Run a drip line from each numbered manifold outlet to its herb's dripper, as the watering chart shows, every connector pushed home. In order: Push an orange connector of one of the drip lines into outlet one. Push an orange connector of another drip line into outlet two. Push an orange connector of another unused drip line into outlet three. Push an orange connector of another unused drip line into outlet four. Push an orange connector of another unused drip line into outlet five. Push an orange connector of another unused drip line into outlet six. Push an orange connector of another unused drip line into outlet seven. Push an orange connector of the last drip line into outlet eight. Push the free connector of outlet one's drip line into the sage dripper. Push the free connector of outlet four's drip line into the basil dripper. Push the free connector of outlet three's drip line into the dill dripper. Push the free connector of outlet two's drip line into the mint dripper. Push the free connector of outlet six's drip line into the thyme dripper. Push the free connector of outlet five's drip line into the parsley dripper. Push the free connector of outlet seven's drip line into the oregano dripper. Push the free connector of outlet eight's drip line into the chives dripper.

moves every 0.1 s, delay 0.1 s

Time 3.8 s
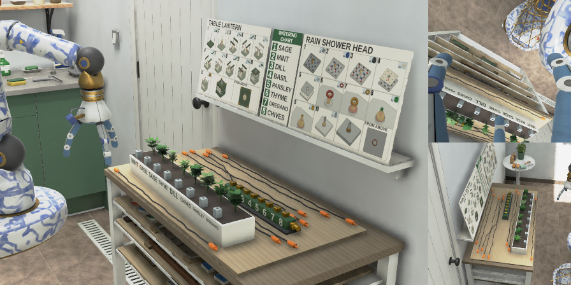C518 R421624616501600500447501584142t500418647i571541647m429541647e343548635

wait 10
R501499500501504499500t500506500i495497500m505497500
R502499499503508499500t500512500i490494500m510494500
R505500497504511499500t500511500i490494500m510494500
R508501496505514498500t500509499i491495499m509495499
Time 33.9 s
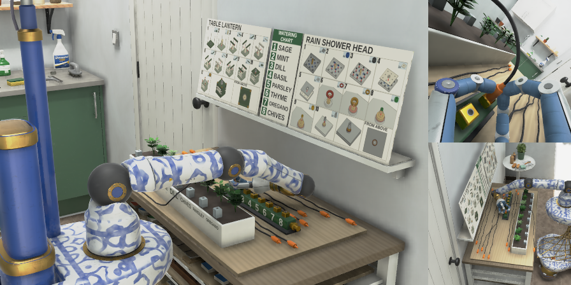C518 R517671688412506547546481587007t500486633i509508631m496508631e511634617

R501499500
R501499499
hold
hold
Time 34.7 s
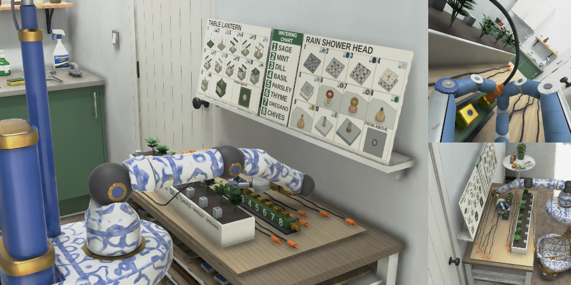C518 R517671688412506547546481587007t500485633i508508631m495508631e511633617

Rt500492500i513504502m485505502
R501500499t500492501i513504503m485504503
R501497499t500497500m494501501
R501495498i501500500
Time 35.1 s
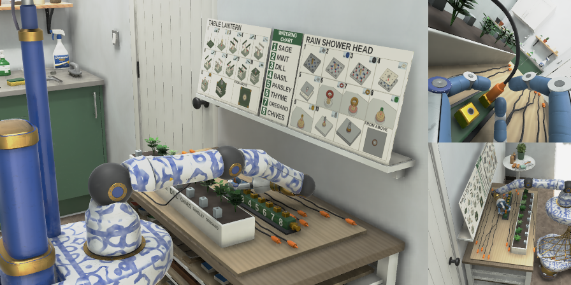C518 R517671688412506547546481587031t500477633i521512633m480512632e511633617

R504492493t500501500m501499500
R506491489500500499500i498499500
R506492490499501496500
R504493493497502492500
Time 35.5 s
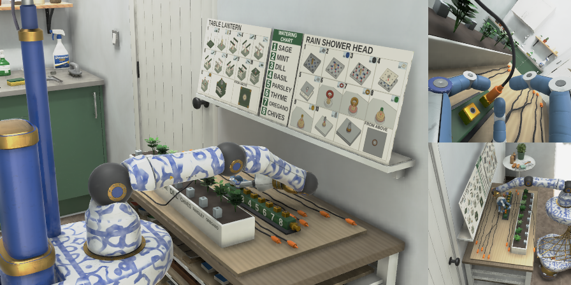C518 R519668685412507548546481587030t500477633i520511633m480512632e512630616

R503491492495504487500
R504489490494505483500
R505488487493506482500
R506487486492506483500
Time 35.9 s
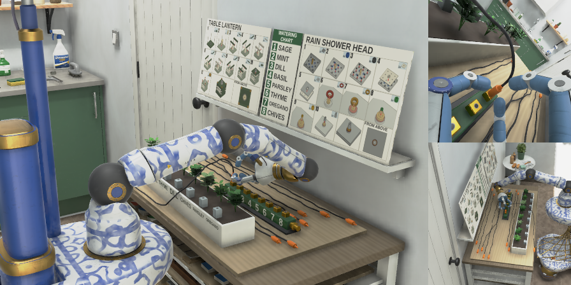C518 R521665681419527552547478585030t500477633i520511633m480511632e510613613

R506486483491506484500
R507486482491507484500
R507485480491507484500
R507484477491507484500e472457493
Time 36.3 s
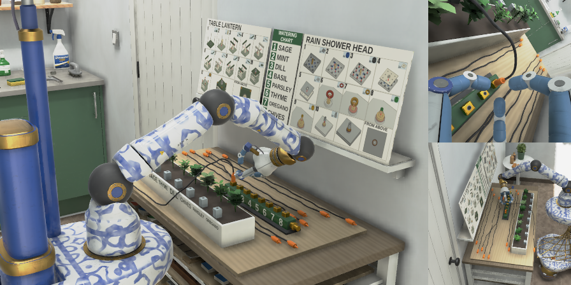C518 R524660674434550555551476583030t500477633i520511633m480511632e503591609

R508484475490508485500
R508485473489508486500
R507486471489508486500
R507487469489509487500
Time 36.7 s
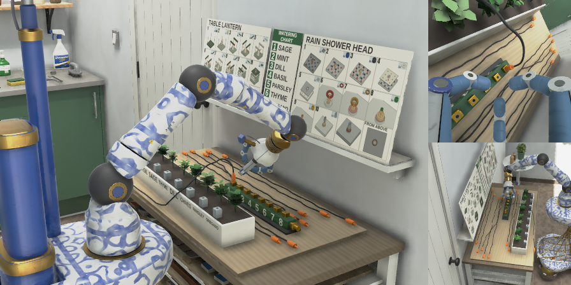C518 R528654663453570554556476580030t500477633i520511633m480511632e491574605

R507489466489509487500
R508491463488509488500
R508493461487509489500
R508497460486509489500
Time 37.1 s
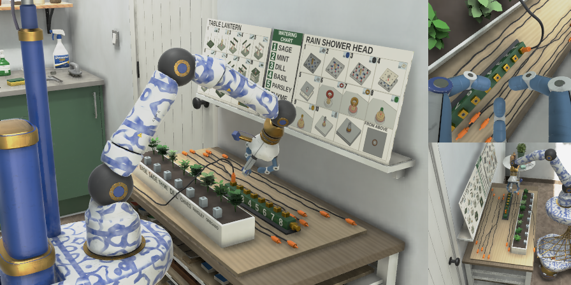C518 R532650648475585546563478575030t500477633i520511633m480511632e479563599

R507502459485509489500
R506506458485509490500
R506513459484508491500
R507520460484508492500
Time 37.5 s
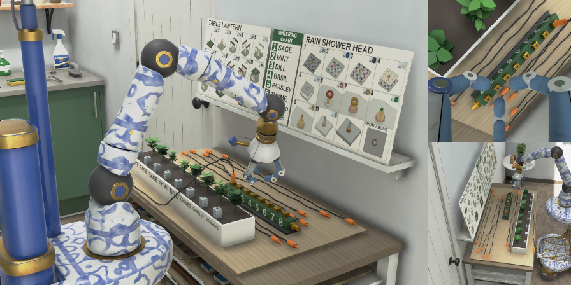C518 R535652630494595531569482570030t500477633i520511633m480511632e469557594

R507529463483508493500
R507537467483508493500
R506544474483507494500
R506547480484506494500e514516531
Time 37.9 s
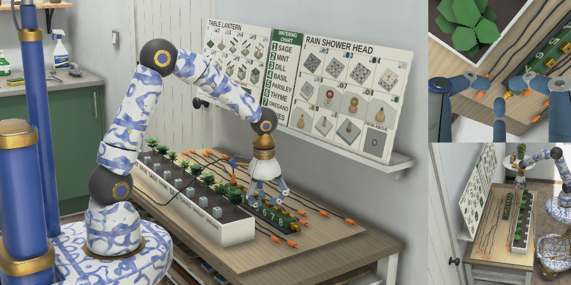C518 R539665614506599508576490565030t500477633i520511633m480511632e468557596

R505543487487504496500
R503534493490503497500
R502519497
R499503499499500499500
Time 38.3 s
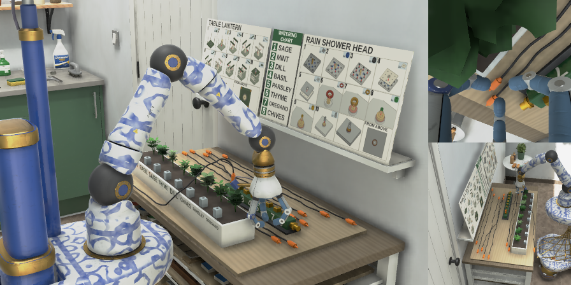C518 R540677610509599495578496562030t500477633i520511633m480511632e473562605

hold
R500500500500500500500
hold
hold
R503494498
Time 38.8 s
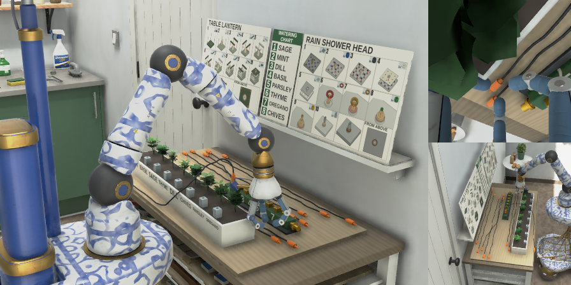C518 R540677610510599495578496562030t500477633i520511633m480511632e473562605

R508490495
R515493492498497499500
R519499490496494499500
R519505489496494499500
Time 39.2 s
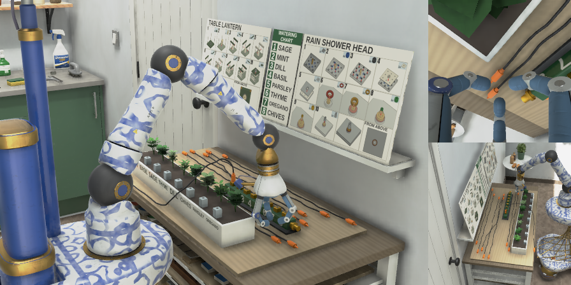C518 R545675607511599493576496565030t500477633i520511633m480511632e474562604

R517510490497496499500
R516515491497497499500
R514517493497497499500
R509512495
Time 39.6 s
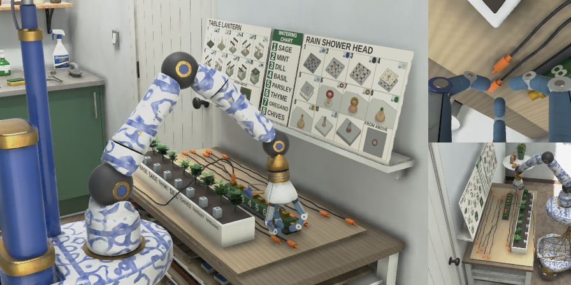C518 R552680603512599489572499569030t500477633i520511633m480511632e480566606

R503504498500499499500
hold
hold
R508506496500499500500
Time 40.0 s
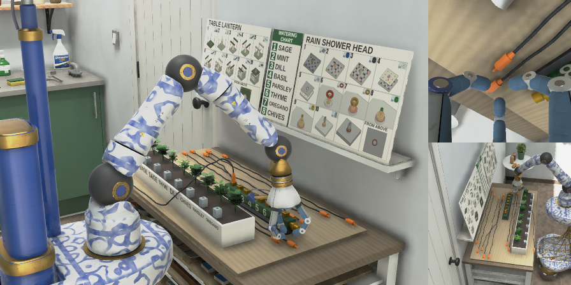C518 R553682602513599489571499570030t500477633i520511633m480511632e483568607

R515511493
R512513495
R504510499
R500507500
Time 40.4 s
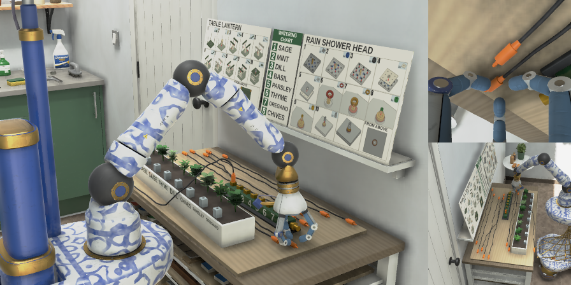C518 R558686600512599489570499571030t500477633i520511633m480511632e487572606

R500506499
hold
hold
hold
R500500500t500504500i496498500m504498500
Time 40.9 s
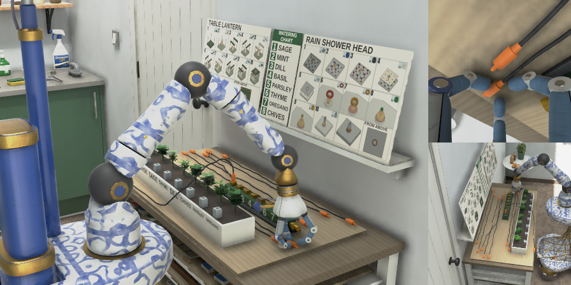C518 R558688600513599489570499571030t500477633i520511632m480511632e488573607

hold
Rt500504500m504498500
Rt500504500i496498500m504498500
Ri496498500m504498500
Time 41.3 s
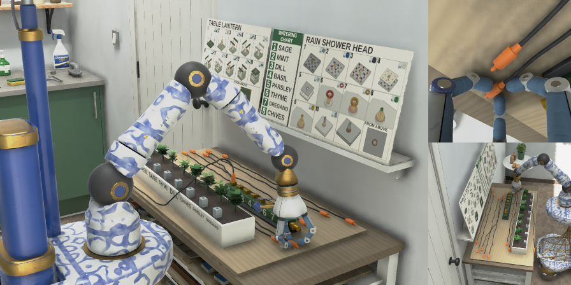C518 R558688600513599489570499571021t500482633i516509632m484509632e488573607

R500500500t500498500i499499500m504498500
R500501500i501500500m504497500
Rm504497500
R500502500m502499500
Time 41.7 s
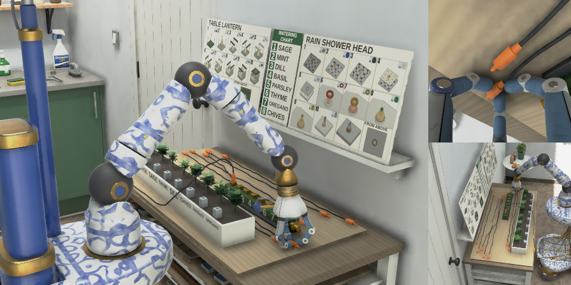C518 R558688600513599489570499571017t500481633i514508632m488507633e488573607

Rt500505498i496497498m504498497
hold
Rm503498497
R500496500
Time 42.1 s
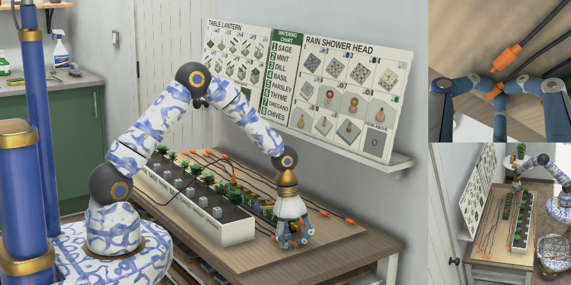C518 R558688600513599489570499571013t500482632i512507631m491506631e488573607

R500491500
R498485501t500504498i497498499m502496498
R497482502t500505498i496498498m503496498
R498487502t500506497m504495497
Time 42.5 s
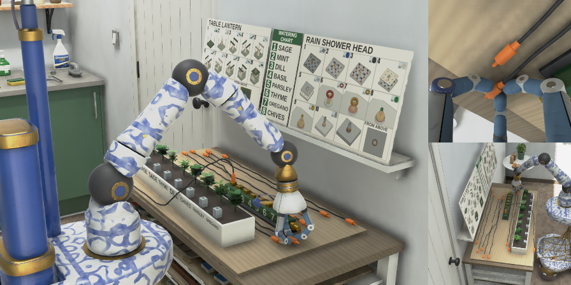C518 R557684601513599489571499571012t500482632i511507631m491506631e487571606

Ri495497497m505495497
Rt500507496i494495496m507495495
hold
Rt500508496i493495495m507494494
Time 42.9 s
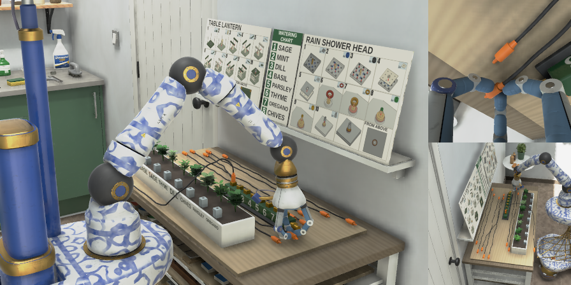C518 R557682601513599489571499571010t500483632i510507631m492506632e485570606

R499498501t500509496i492494495m507494494
R497492506503499503500t500509495i492494494m508493493
R494485511507498507500t500510495i491493494m508492493
R490478518510497510500t500510494i490493492m509492492
